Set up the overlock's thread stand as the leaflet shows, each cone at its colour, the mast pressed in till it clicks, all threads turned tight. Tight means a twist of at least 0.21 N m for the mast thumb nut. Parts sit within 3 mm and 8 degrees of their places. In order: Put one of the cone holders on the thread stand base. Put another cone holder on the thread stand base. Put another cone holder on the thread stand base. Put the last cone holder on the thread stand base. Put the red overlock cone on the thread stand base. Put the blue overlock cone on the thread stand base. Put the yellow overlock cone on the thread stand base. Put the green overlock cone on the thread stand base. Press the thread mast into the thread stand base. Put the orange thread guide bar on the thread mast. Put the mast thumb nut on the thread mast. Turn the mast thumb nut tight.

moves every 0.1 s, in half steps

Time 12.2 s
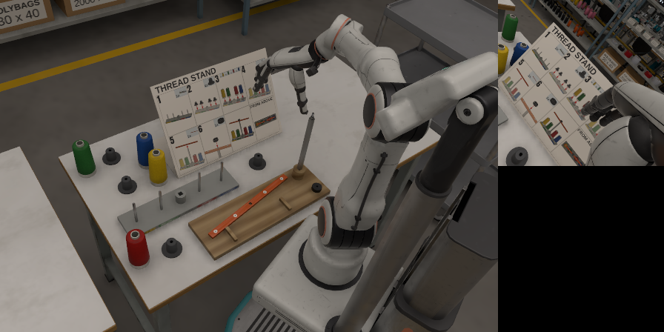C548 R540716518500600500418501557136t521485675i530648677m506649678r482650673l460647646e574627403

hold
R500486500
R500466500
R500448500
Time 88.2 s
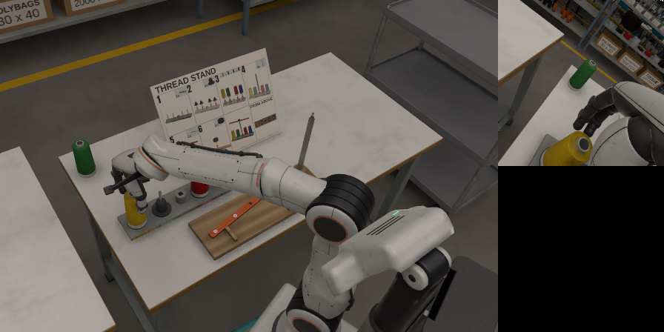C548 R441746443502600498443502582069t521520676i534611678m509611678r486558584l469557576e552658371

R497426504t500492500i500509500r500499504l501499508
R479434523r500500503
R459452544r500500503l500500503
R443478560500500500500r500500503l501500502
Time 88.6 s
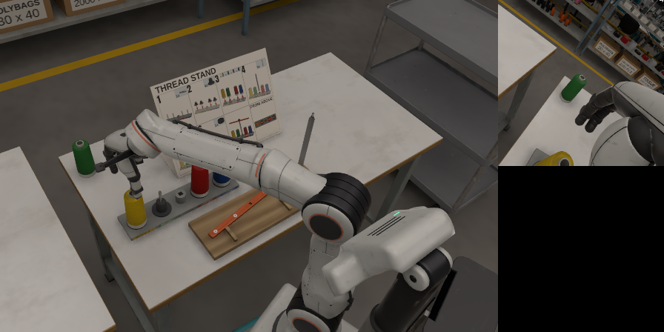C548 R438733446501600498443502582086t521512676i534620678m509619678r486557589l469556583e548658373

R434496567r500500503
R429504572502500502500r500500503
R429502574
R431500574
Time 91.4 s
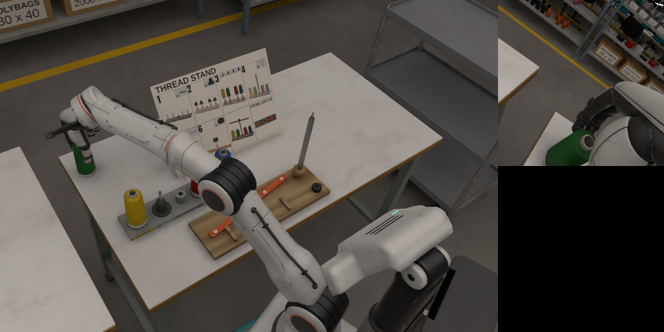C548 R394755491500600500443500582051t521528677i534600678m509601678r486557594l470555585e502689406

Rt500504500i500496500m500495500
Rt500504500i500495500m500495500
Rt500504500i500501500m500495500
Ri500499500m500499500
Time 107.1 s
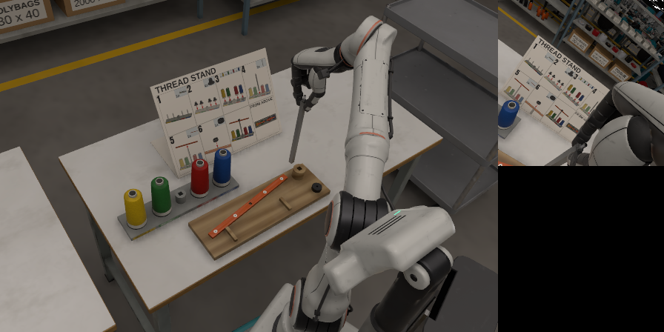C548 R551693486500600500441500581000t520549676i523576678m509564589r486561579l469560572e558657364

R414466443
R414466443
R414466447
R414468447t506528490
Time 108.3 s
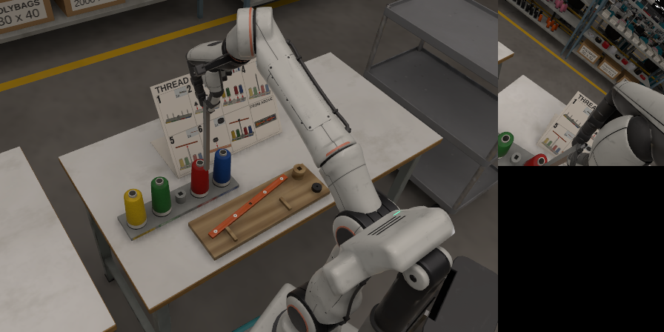C548 R488678463501600500442500581000t520549676i523576678m509564589r486561579l469560572e563658361

R410542506
R428564506
R454582504t507528490
R476588501
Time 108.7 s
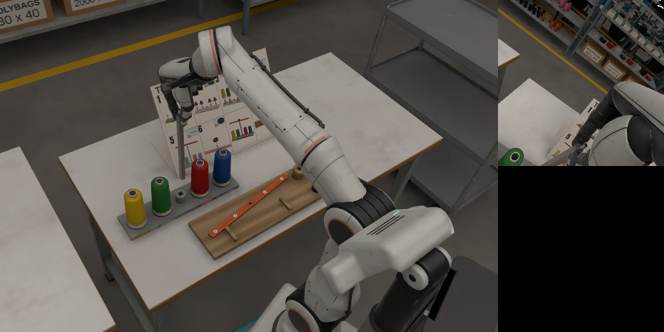C548 R471691464501600500441501581000t521549676i523576678m509564589r486561579l469560572e560657366

R494572501501502504500
R502550502
R504528501
hold
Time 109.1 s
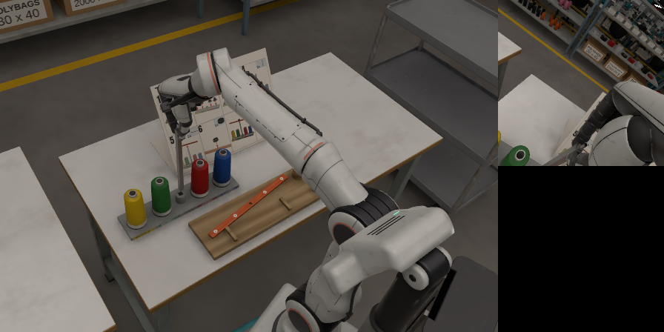C548 R470704464500600500442500581000t521549676i523576678m509564589r486561579l469560572e561658364

R502498500500500500500
hold
hold
hold
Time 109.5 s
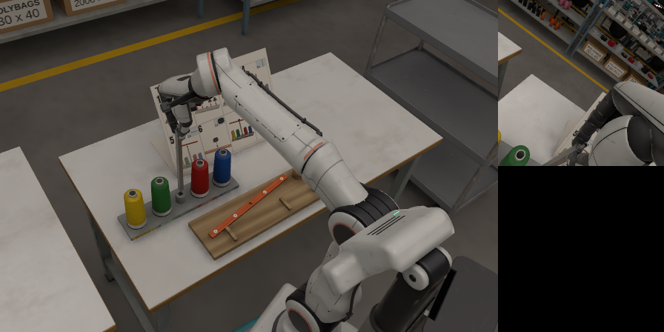C548 R470704464500600500442500581000t521549676i523576678m509564589r486561579l469560572e561658364

hold
R502498502
R504498501
hold
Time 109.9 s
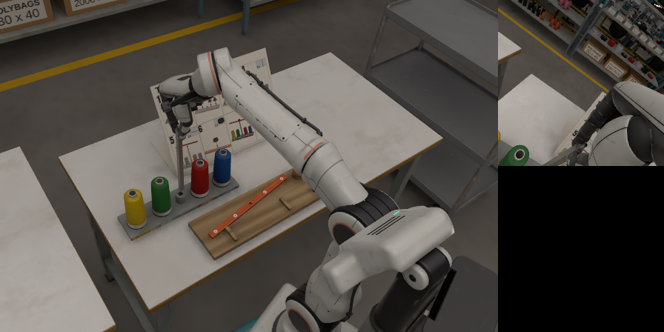C548 R470704465500600500442500581000t521549676i523576678m509564589r486561579l469560572e561657364

hold
hold
R500502500498502500500
R500504502498506500500
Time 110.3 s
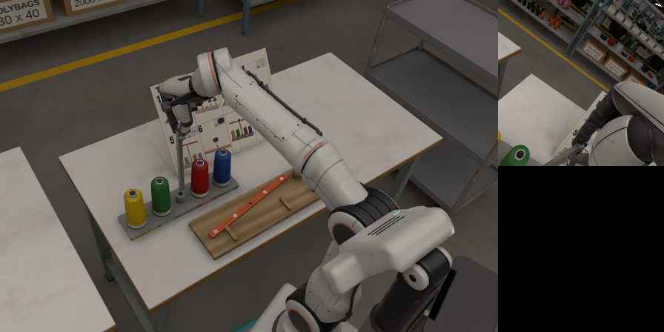C548 R470704465500600499443501582000t521549676i523576678m509564589r486561579l469560572e561657364

R500506502496508501500
R502506500496506503500
R502506500
R502504500
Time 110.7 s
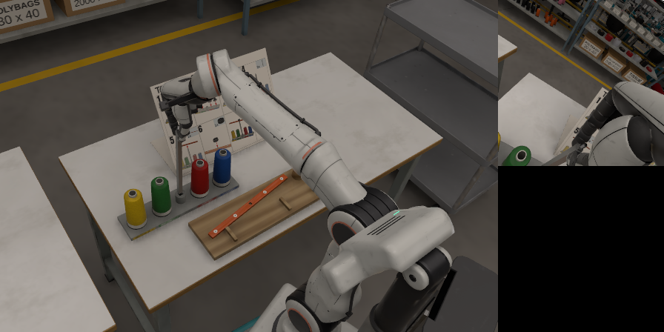C548 R470705465499600497446502584000t521549676i523576678m509564589r486561579l469560572e561657365

R500504500
R500502500
R502500500
R502500500
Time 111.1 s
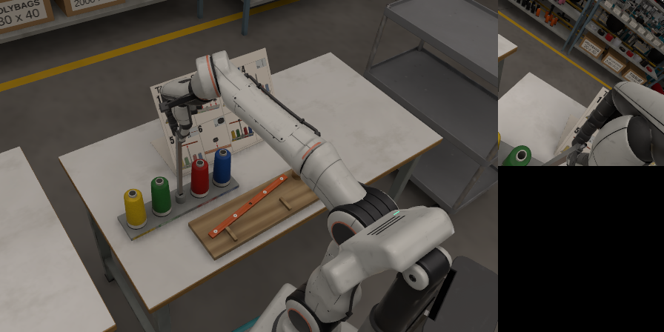C548 R470706465499600497446502584000t521549676i523576678m509564589r486561579l469560572e561657365

hold
hold
hold
R502498498
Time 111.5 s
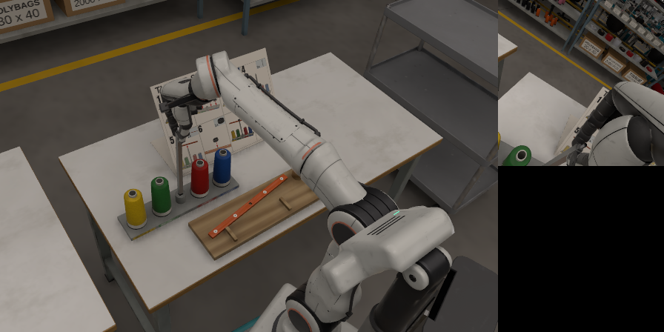C548 R470707465499600497446502584000t521549676i523576678m509564589r486561579l469560572e561657365

hold
R499498496
R499500496
R502508498
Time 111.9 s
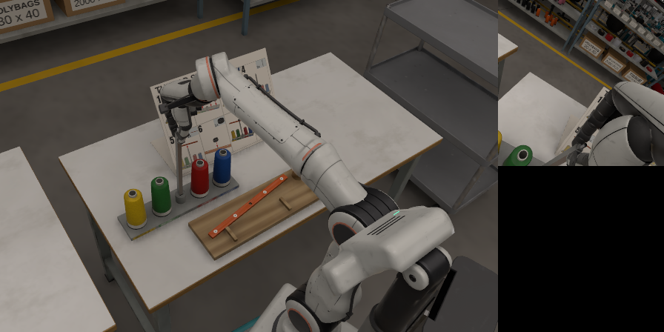C548 R470707464499600497446502584000t521549676i523576678m509564589r486561579l469560572e561657364

R502514500
R500512500
hold
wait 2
R502504500
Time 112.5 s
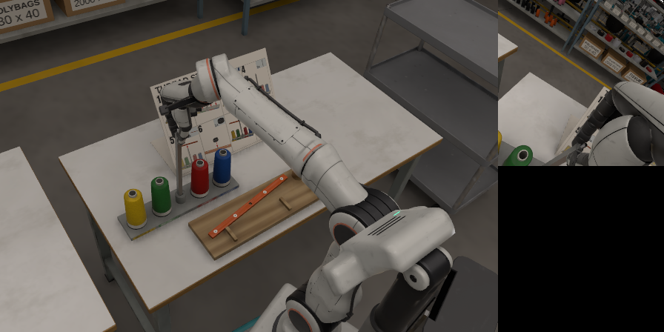C548 R470707464498600498446501584000t521549676i523576678m509564589r486561579l469560572e562657364

R502498500
R500494500
R500490500
R502490500
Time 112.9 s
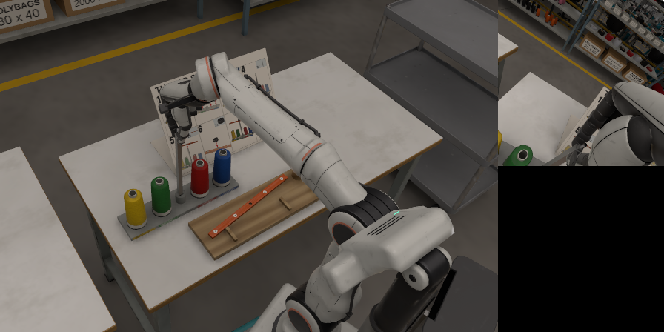C548 R470707464499600497446502584000t521549676i523576678m509564589r486561579l469560572e561658364

R502494500
hold
R500500500
hold
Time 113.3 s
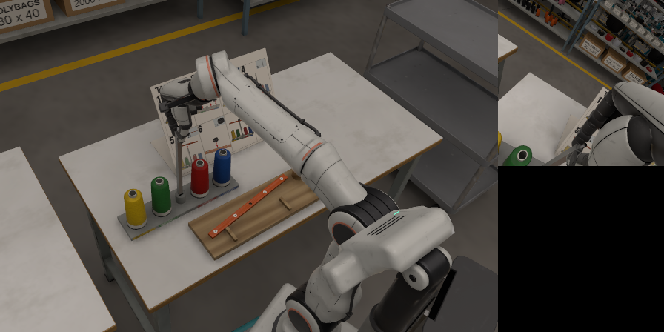C548 R470706464499600497446502584000t521549676i523576678m509564589r486561579l469560572e561657364

R502500500
hold
hold
hold
R502500500
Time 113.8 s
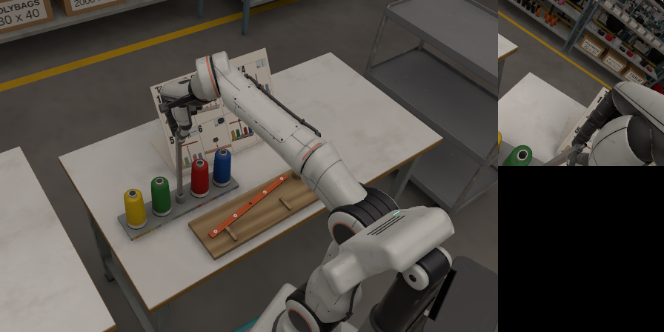C548 R470706464499600497446502584000t521549676i523576678m509564589r486561579l469560572e561657364

hold
R502500502
R504500501
R502508502
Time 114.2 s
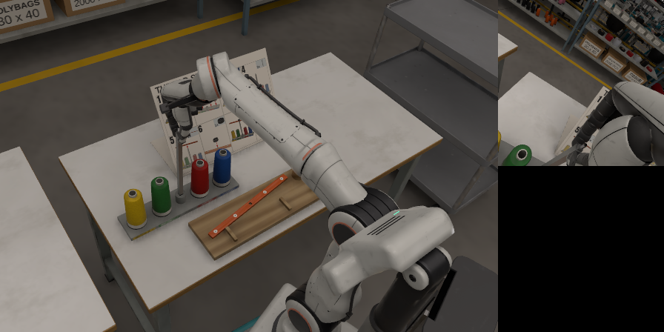C548 R471707465499600497446502584000t521549676i523576678m509564589r486561579l469560572e561657364

R502514500
R502512500
hold
hold
hold
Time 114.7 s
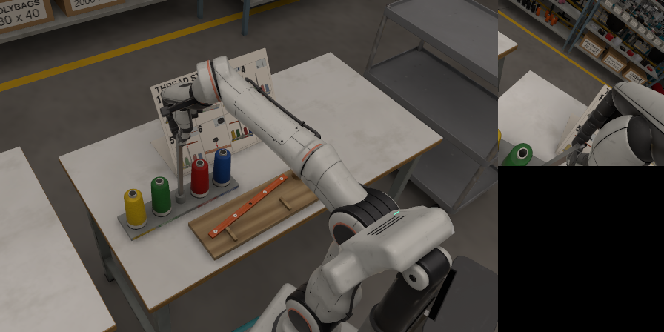C548 R471709465499600497446502584000t521549676i523576678m509564589r486561579l469560572e562658364

R500508498
R500518498
R502522500500498500500
R502520500
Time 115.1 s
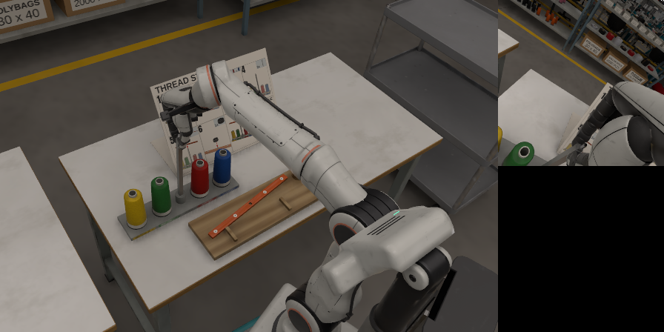C548 R470712465499600497446502584000t521549676i523576678m509564589r486561579l469560572e562658364

R502518500
R502516500
R502516500
R500520500
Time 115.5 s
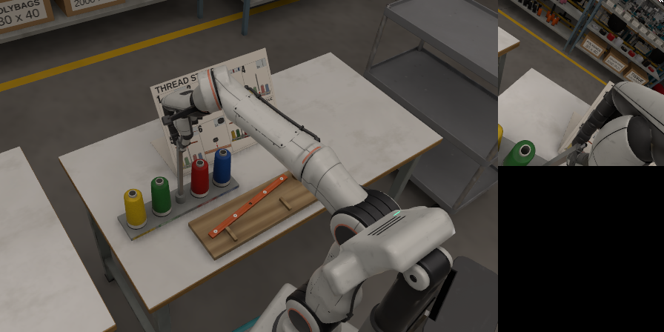C548 R471715465499600498445501584000t521549676i523576678m509564589r486561579l469560572e562657363

R500522500
R504522499t502528490
hold
hold
R504516499
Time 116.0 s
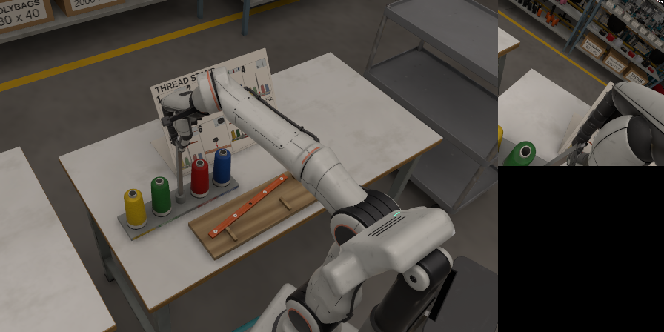C548 R470715465498600498445501584000t521550676i523576678m509564589r486561579l469560572e562658363

R504510499
R504504499
R504498499
R504494499
